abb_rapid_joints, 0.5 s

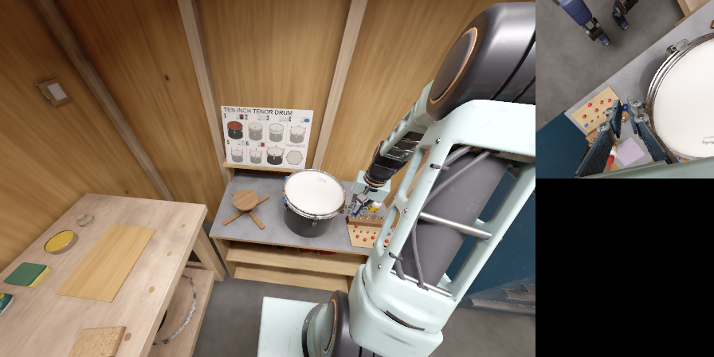R joints 15 24 -6 119 3 38 -1, 423 -146 226, 1 0 -100, 38 93 0, 13. Torso joints 430. Base. Camera 1 143 808, 70 7 -71, 11 -99 0
MoveAbsJ [15.5,23.5,-5.6,118.6,3.5,37.6,-1.2], vmax, fine, tool0;
g_MoveTo 13.5;
Set_torso [429.8];
Set_base [0.0,0.0,0.0];

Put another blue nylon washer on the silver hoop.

MoveAbsJ [4.2,14.7,0.9,126.6,-0.6,38.8,0.9], vmax, fine, tool0;
g_MoveTo 7.9;
